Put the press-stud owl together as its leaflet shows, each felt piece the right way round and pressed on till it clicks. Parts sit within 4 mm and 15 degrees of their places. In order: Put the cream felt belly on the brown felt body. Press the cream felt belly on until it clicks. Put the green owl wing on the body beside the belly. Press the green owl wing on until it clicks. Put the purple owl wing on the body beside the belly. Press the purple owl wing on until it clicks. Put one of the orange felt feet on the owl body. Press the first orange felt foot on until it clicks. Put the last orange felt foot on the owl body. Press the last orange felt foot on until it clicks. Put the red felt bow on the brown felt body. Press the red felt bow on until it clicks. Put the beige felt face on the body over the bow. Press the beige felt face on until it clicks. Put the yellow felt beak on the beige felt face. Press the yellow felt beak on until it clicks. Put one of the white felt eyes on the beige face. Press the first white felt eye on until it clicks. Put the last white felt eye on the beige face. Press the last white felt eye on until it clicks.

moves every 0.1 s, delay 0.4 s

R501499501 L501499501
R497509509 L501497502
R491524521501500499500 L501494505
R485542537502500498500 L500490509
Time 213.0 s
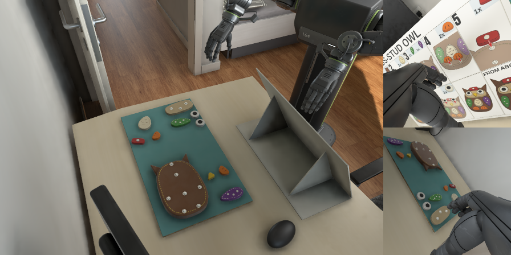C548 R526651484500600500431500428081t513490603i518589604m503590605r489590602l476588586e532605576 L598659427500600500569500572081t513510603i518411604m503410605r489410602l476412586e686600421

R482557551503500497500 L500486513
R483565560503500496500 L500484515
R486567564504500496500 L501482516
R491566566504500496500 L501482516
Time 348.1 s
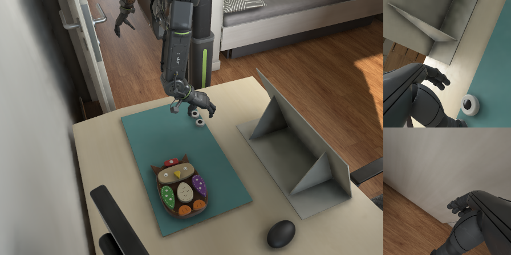C548 R402718641527596508410528466081t513490603i518589604m503590605r489590602l476588586e459620674 L506688440500597524400500500063t513498604i520423605m505422605r492466555l482467550e492573442

L500527499t500486500i500512500m500512500
L499525499t500487500i500512500m500512500
L500519500t500490500i500511500m500512500
L500512500t500498500i500502500m500502500
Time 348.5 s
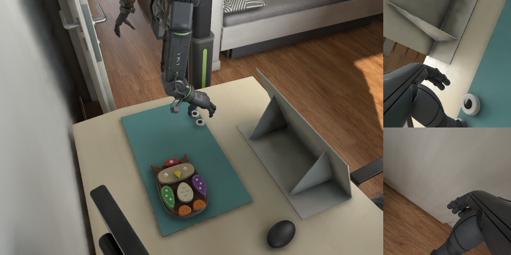C548 R402718641527596508410528466081t513490603i518589604m503590605r489590602l476588586e459620674 L506689440500597524400500500062t513497604i520424605m505423605r492466555l482467550e492574442

Lt500503500i500501500m500502500
L500504500t500501500i500501500m500501500
Lt501494499i500505499m500505499r500500499l500500499
Lt501488498i499507499m500507498r500500498l500500498
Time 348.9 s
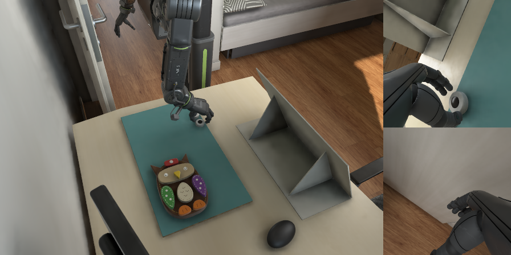C548 R402718641527596508410528466081t513490603i518589604m503590605r489590602l476588586e459620674 L506697440501597525400501500035t513484604i520436605m505435605r492466555l482467550e492582436

Lt501486498i499507499m500507498r500500497l501500498
Ll501500498
Lt501487497i499507498m500507498r500500498l501499498
Lr500500498
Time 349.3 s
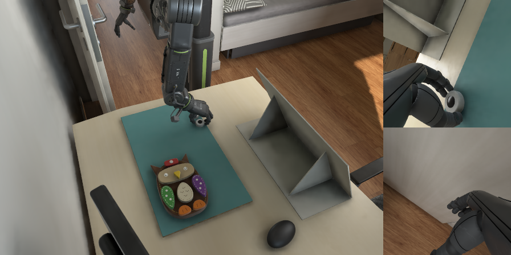C548 R402718641527596508410528466081t513490603i518589604m503590605r489590602l476588586e459620674 L506699440501597524400501500032t512484604i520439605m505439605r492466555l482467550e492583435

L500498500r500500498l500500498
L500488500
L500476498500502500500i500506499r500500498l500500498
L497464489500509500500
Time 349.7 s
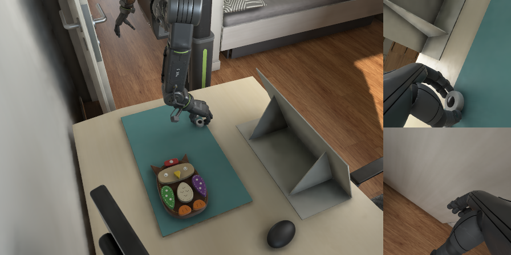C548 R402718641527596508410528466081t513490603i518589604m503590605r489590602l476588586e459620674 L506699440501597524400501500028t513482604i520441605m506442605r492466552l483467547e492583435

L494458477500518500500
L491461467500528500500r500499498l500499499
L490468460500534500500e501477521
L489477456500538500500e516488515
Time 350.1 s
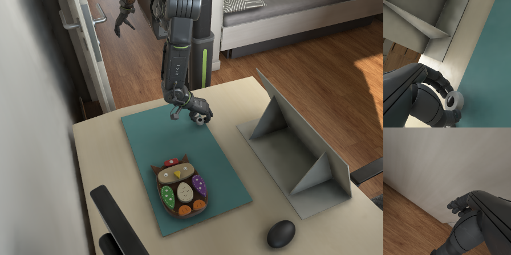C548 R402718641527596508410528466081t513490603i518589604m503590605r489590602l476588586e459620674 L506695439501597524400501501026t513481604i520442605m506442605r492467550l482467545e492580437

L488482454500539500500e524495510
L488487453500540500500t500489498r499499499l500499499e519498506
L488491452500540500500
L488494452499540500500
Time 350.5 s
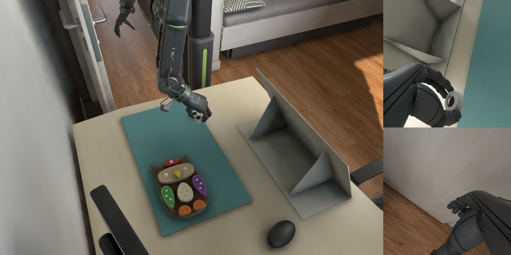C548 R402718641527596508410528466081t513490603i518589604m503590605r489590602l476588586e459620674 L504683429508597523405500530026t513481604i520442605m506442605r492466548l482466544e491570445

L487496452499541500500
L487498451499541500500
L487499451499540500500
L488501450499539500500
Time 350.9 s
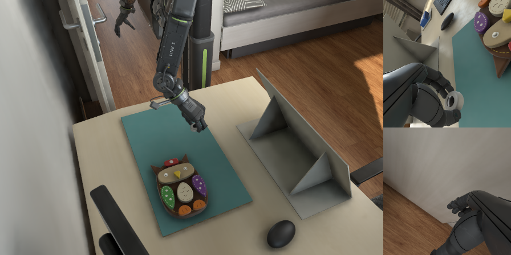C548 R402718641527596508410528466081t513490603i518589604m503590605r489590602l476588586e459620674 L501679414517597519426500568026t512481604i520442605m506442605r491465547l482465543e496568447

L488503450500538501500
L489505454500533501500
L491505460500526500500
L494504473499516500500
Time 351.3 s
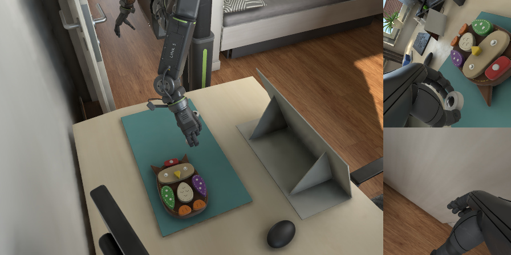C548 R402718641527596508410528466081t513490603i518589604m503590605r489590602l476588586e459620674 L497678398523597509462500593026t512481604i520442605m506442605r491465547l482465543e498569447

hold
hold
hold
hold
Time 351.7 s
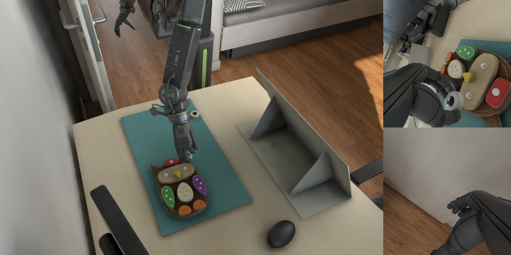C548 R402718641527596508410528466081t513490603i518589604m503590605r489590602l476588586e459620674 L494679385525597502493499600026t512481604i520442605m506442605r491465547l482465543e500573444

hold
hold
L499510500t502489497r500499500
L498519500500500501500
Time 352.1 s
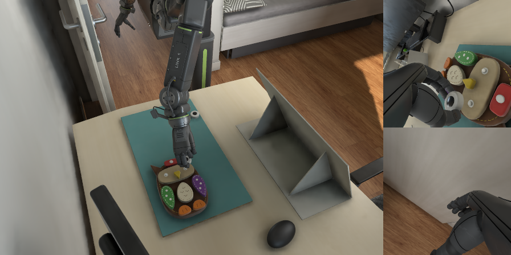C548 R402718641527596508410528466081t513490603i518589604m503590605r489590602l476588586e459620674 L493680381525597500500500600026t512481604i520442605m506442605r491465547l482465543e501575443

L498524500e505519488
L499522499e504517490
L500516500
L500510500
hold
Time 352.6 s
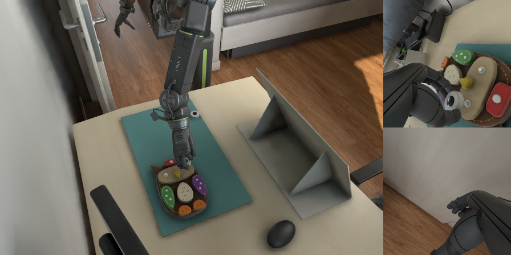C548 R402718641527596508410528466081t513490603i518589604m503590605r489590602l476588586e459620674 L493683381524597500500500600026t513480604i520442605m506442605r491464547l482465543e502577442

hold
hold
L499501500
hold
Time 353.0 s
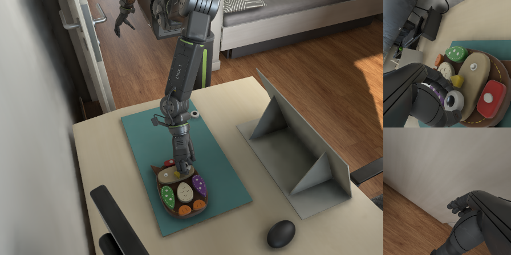C548 R402718641527596508410528466081t513490603i518589604m503590605r489590602l476588586e459620674 L493688381524597500500500600027t513482604i520442605m506442605r491464547l482465543e503582439

hold
Lt501489498i499504499m499504499
L500499501t500496500i500502500m500502500
Lt500501500i500501500m501500500
L500500501t500501500i500499500m501499500
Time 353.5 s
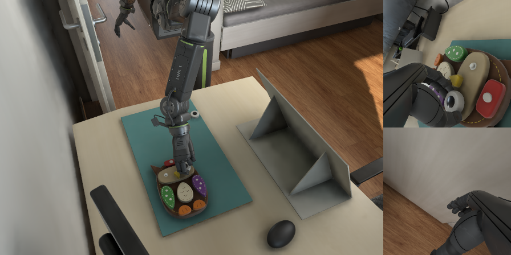C548 R402718641527596508410528466081t513490603i518589604m503590605r489590602l476588586e459620674 L493688381524597500500500600030t513483604i520441605m506441605r491464547l482465543e503582439

Lt500502500i500499500m500499500
L500500501t501502500i500498500m500498500
L500495501t501504500i500496500m500496500
L500490500t500502500m500496499
L500485500t500501500i500497500m500496500r500501501l500501501
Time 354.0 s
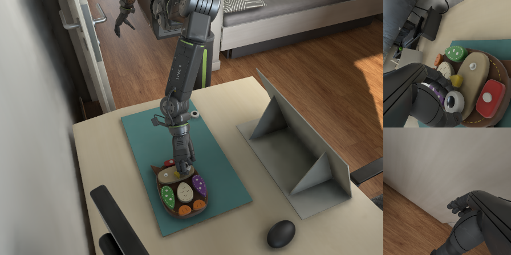C548 R402718641527596508410528466081t513490603i518589604m503590605r489590602l476588586e459620674 L493688381524597500500500600033t512485604i520440605m506440606r491464547l482465543e503582439

L500484500m500498500
L500488501r500502505l500502504
Li499499500r500501504
hold
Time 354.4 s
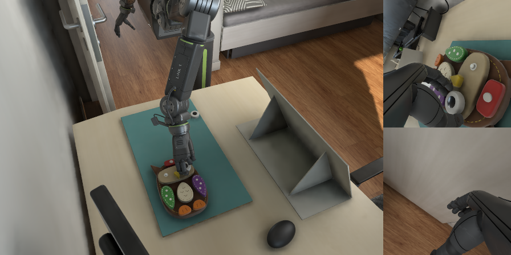C548 R402718641527596508410528466081t513490603i518589604m503590605r489590602l476588586e459620674 L493687381524597500500500600039t513488604i520436605m506436605r491464547l482465543e503581439

L500499500r500500502l501500504
hold
Lr500500502l501500502
Lt500497500i500503500m499503500r500500503l500500501
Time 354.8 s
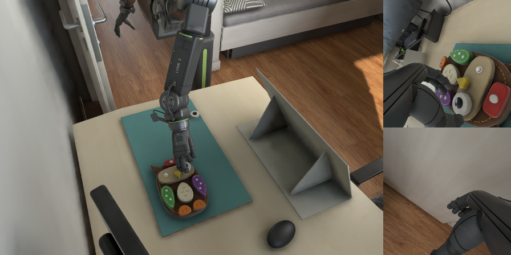C548 R402718641527596508410528466081t513490603i518589604m503590605r489590602l476588586e459620674 L493683381524597500500500600041t513488604i520435605m506434605r492466551l481467546e502578441

L500500500500500503500t500491500i500508500m499509500
L501501500500500506500t500488500i500512500m500512500
L502501500500500509500t500489500i500512500m500512500
L502502500500500511500t500490500i500506500m500506500
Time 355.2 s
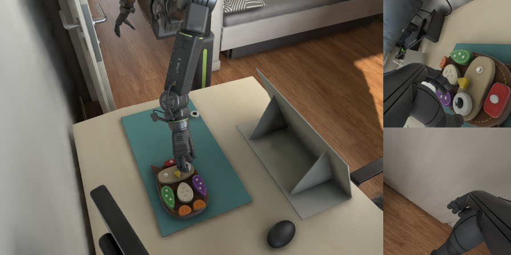C548 R402718641527596508410528466081t513490603i518589604m503590605r489590602l476588586e459620674 L493683381524597500500500600041t513488604i520434605m506434605r492466553l482467549e502578441

L502502500500500511500t500497500i500506500m500505500
L501502500500500511500t500498500
L501502500500500511500i500502499m500502499
L501503500500500510500t500494498i500503498m500504498r500500499l501500499
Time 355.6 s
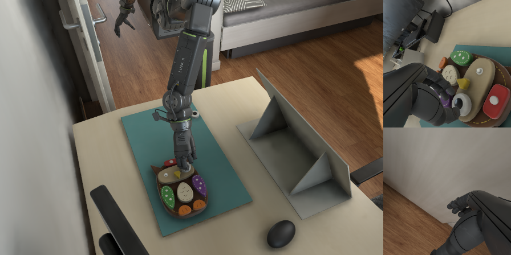C548 R402718641527596508410528466081t513490603i518589604m503590605r489590602l476588586e459620674 L493684381517598500500500600017t513476604i520447606m505447606r492466555l482467550e504578442

L501507500500500507500t500499500i500501500m500501500r500500501l501500500
L501511500500500504500t500496499i500502500m500502500r500500499
L500514500t501494498i499504499m500503499r500500498l500500498
L499514500t500500501i500499500m500499500r500500501l500500501
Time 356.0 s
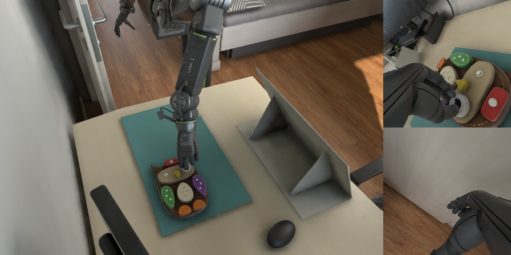C548 R402718641527596508410528466081t513490603i518589604m503590605r489590602l476588586e459620674 L493684381507600500500500600010t513473604i520451605m505450605r492466555l482467550e511580444

Lt500499500i500499500m500499500r500500501l500500501
Lt501496499i500501500m500501500r500500499l500500499
Lt501492497i500504499m500504498
Ll501500498
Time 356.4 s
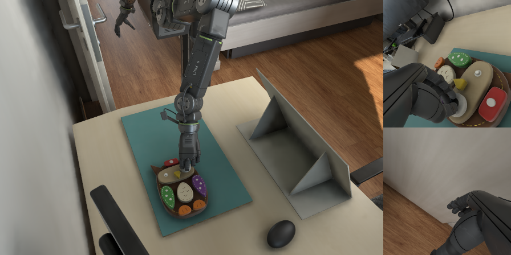C548 R402718641527596508410528466081t513490603i518589604m503590605r489590602l476588586e459620674 L493686381500600499500501600004t513470603i519453604m505453604r492466555l482467549e515583444

L499512499r500500498l501500498
Lr500500498
Lt501497499r500500498l500500498
Lr500500498l500500498
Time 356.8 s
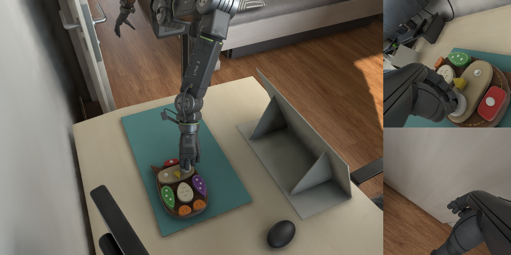C548 R402718642527596508410528466081t513490603i518589604m503590605r489590602l476588586e459620674 L493687381500600499500501600000t513467602i519454604m505455604r492466554l482467549e516584444

Lm500501500r500500498
L499509501t500498500i500500501m499500500
L500497501t500507502i501492502m500493502r500499500
L500485503502503500500t499523504i502479504m500479503r500500503l500500502
L501479513501513500500t500534503i502474503m501471502l500500503
L503478524500526500500t500529501i500474500m500475500r500501503
L505484535500537500500r500500502
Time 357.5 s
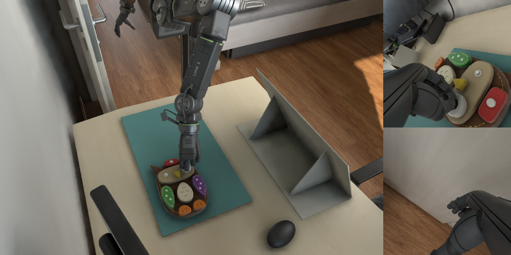C548 R402718642527596508410528466081t513490603i518589604m503590605r489590602l476588586e459620674 L493687381500600498500502600000t513463601i519456603m505456603r492467550l482467545e516585444

L506491539500543500500r500500502l500500501
L506496540501545500500l500500501
L506499540501546500500l500500501
L506500540501546500500l500500501
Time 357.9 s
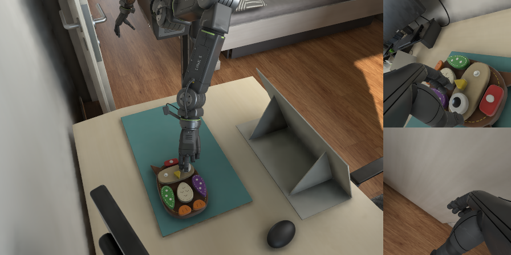C548 R402718641527596508410528466081t513490603i518589604m503590605r489590602l476588586e459620674 L493682384500600499511501599050t513492605i521431606m506428606r492467553l482467548e518580448

L505501540501547500500l500500501
L505501540500547500500
L506502540500547500500e517510514
L506502541501546500500e514509511
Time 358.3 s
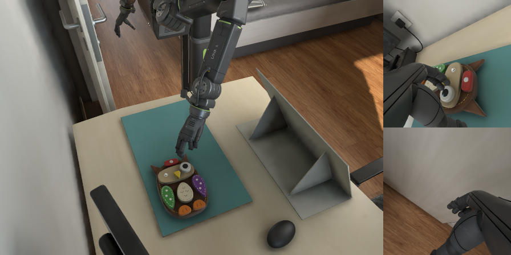C548 R402718641527596508410528466081t513490603i518589604m503590605r489590602l476588586e459620674 L494680394500600499550501587063t513499604i520423605m505423605r492467555l482467549e529580458

L506503541501546499500
L506504541501546499500
L506505541501546500500
L506506541501546500500
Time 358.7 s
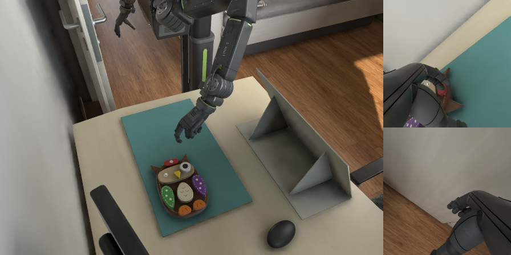C548 R402718641527596508410528466081t513490603i518589604m503590605r489590602l476588586e459620674 L496680409500600499589501546063t513499604i520423605m505423605r492467555l482467550e536583465

L506506542501546500500
L505507542501546500500e498502496
L506508542501546499500e497501495
L506510543501545499500
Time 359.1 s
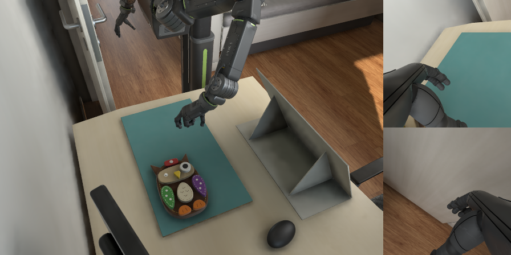C548 R402718641527596508410528466081t513490603i518589604m503590605r489590602l476588586e459620674 L498681420500600499600500504063t513499604i520423605m505423605r492467555l482467550e539585467

L506511543501543499500
L505513541501537500500
L504513536501528500500
L502510525501518500500
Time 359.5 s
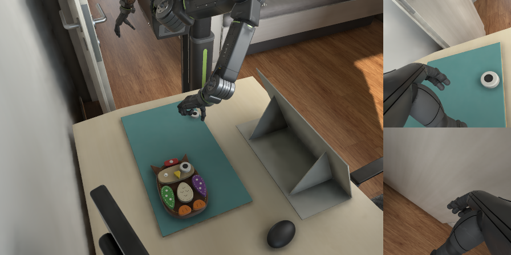C548 R402718641527596508410528466081t513490603i518589604m503590605r489590602l476588586e459620674 L500683435499600499587500450063t513499604i520423605m505423605r492467555l482467550e539586466

hold
hold
hold
hold
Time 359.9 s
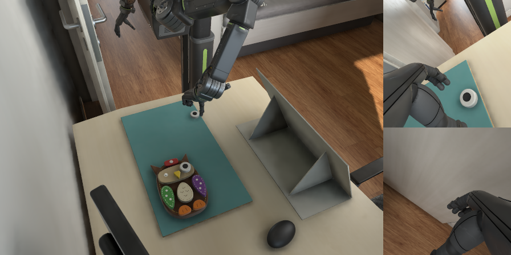C548 R402718641527596508410528466081t513490603i518589604m503590605r489590602l476588586e459620674 L501687447499600500562500421063t513499604i520423605m505423605r492467555l482467550e537585464

L500500500
L500502500t500496500i500504500m500503500
L500512501t500490500i500510500m500509500
L499522501t500487500i500513500m500512500
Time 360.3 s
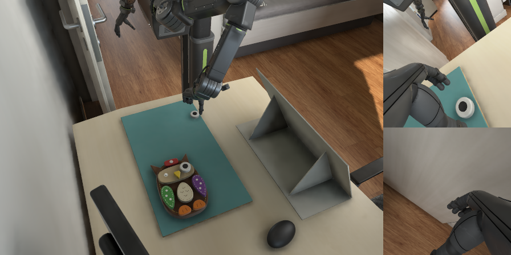C548 R402718641527596508410528466081t513490603i518589604m503590605r489590602l476588586e459620674 L502689451500600500552501415063t513499604i520423605m505423605r492467555l482467550e537585463

L499526501t500488500i500513500m500512500
L499524500499500499500t500489500i500510500m500511500
L499518500t500497500i500501500m500501500
L499512500t500501500i500501500m500501500
Lt500501500
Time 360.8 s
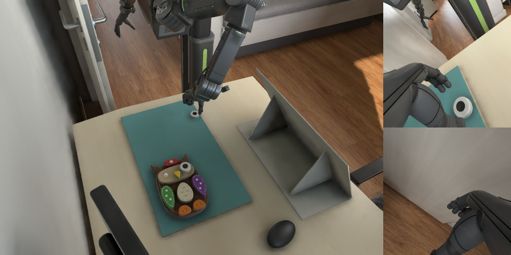C548 R402718641527596508410528466081t513490603i518589604m503590605r489590602l476588586e459620674 L502692452500600501552501415047t513491604i520432605m505431605r492467555l482467550e536587461

Lt500494499i499504499m500504499r500499500
L500501500t501490498i499505499m500505499r500500498l500500498
Lt501489498i499506499m500506499l501500498
Lt501489498r500500497
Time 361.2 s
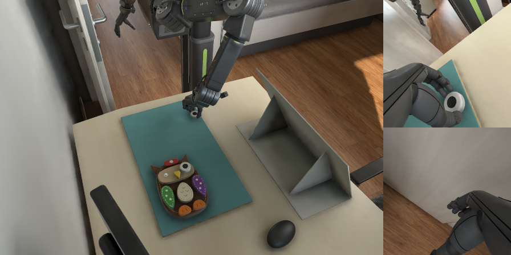C548 R402718641527596508410528466081t513490603i518589604m503590605r489590602l476588586e459620674 L501698452500600500552500415034t513484604i520438605m505437605r492467555l482467550e535591457

Lt501488498i500506499m500506499l501500498
Lt501487497i500506499r500500498
Li499506499m500506498r500500498l500500498
hold
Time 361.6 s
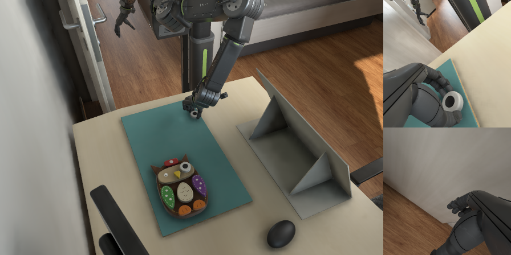C548 R402718641527596508410528466081t513490603i518589604m503590605r489590602l476588586e459620674 L502699452500600500552500415030t513482604i520440605m505440605r492467554l482467548e535591456

Lt500488498i499506499r500500498l500500498
hold
L499501499
Lr499499498l500499499
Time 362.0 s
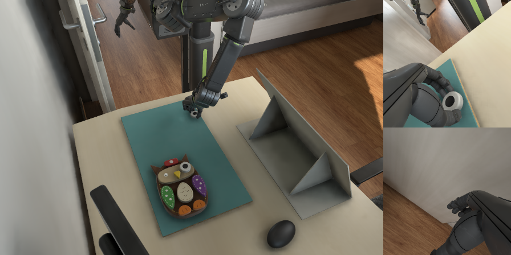C548 R402718641527596508410528466081t513490603i518589604m503590605r489590602l476588586e459620674 L502699452500600500552500415027t513481604i520441605m505441605r492467551l482467546e535591456

hold
hold
L499489500e504495509
L499477498500498500500r500499499l500499499
L495465486500491500500
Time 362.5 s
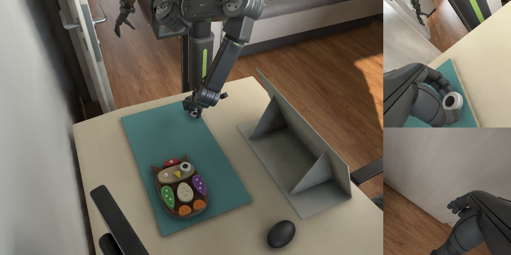C548 R402718641527596508410528466081t513490603i518589604m503590605r489590602l476588586e459620674 L502699452500600500552500415026t513480604i520442605m505441604r492466548l482466544e535591456

L491460473500483500500
L487463460500475500500
L484469453501470501500
L483477448501466501500
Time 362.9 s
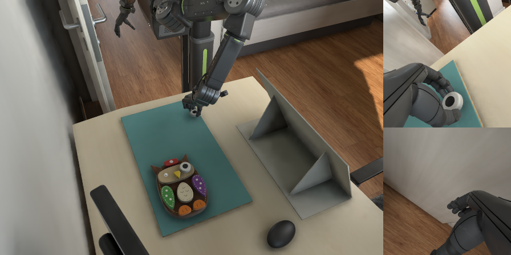C548 R402718641527596508410528466081t513490603i518589604m503590605r489590602l476588586e459620674 L501695451500600500553499415026t513480604i520442605m505441604r491465547l482465543e536590458

L482482446500465501500
L482487444500464501500e498505492
L481489444499464501500e497507489
L481492443499463501500e495507487
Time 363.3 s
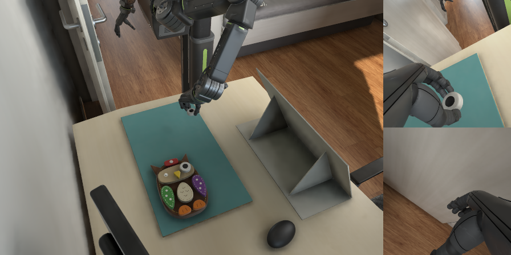C548 R402718641527596508410528466081t513490603i518589604m503590605r489590602l476588586e459620674 L497684439501600500573499432026t513480604i520442605m505441604r492465547l482465543e536585463

L481494443499463501500e492506485
L481496443499464500500e488505482
L481498442499464500500
L481499442499464500500
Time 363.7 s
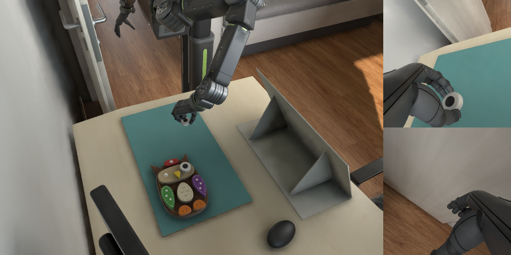C548 R402718641527596508410528466081t513490603i518589604m503590605r489590602l476588586e459620674 L492680422500600500593500464026t513480604i520442605m505441604r492465547l482465543e536586460

L481500441499464501500
L480502441499465501500
L480503441499467501500
L482504446499472500500
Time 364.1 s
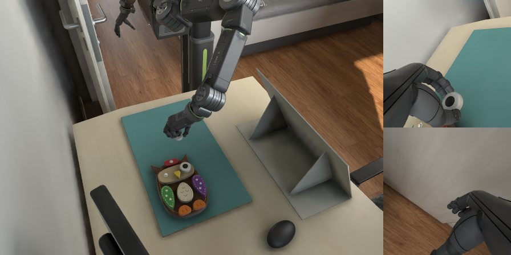C548 R402718641527596508410528466081t513490603i518589604m503590605r489590602l476588586e459620674 L486678404501600500600499503026t513480604i520442605m505441604r492465547l482465543e532588455

L484505454499478500500
L489504469
L494502483
hold
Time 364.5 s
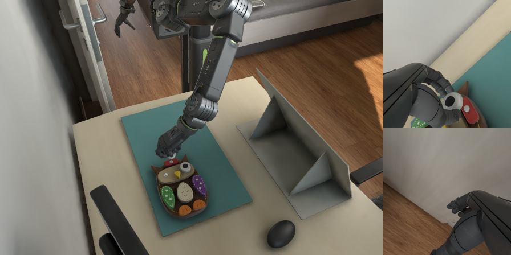C548 R402718641527596508410528466081t513490603i518589604m503590605r489590602l476588586e459620674 L480679385500600501592500539026t513480604i520442605m505441604r492465547l482465543e525590447

hold
L500500499499499500500
hold
hold
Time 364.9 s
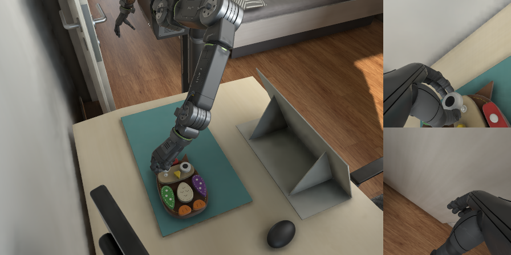C548 R402718641527596508410528466081t513490603i518589604m503590605r489590602l476588586e459620674 L477680376500600501586500551026t513480604i520442605m505441604r492465547l482465543e519592441

L500509501
L500518501
L500522501
L500520500
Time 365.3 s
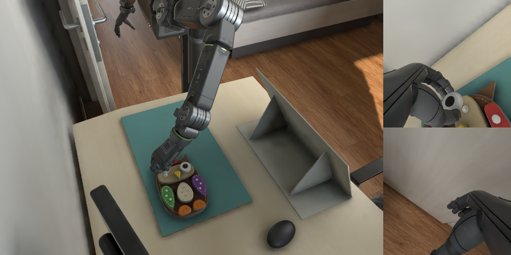C548 R402718641527596508410528466081t513490603i518589604m503590605r489590602l476588586e459620674 L477680375500600500585500553026t513480604i520442605m505441604r492465547l482465543e518592441

L500515501
L500510501
hold
hold
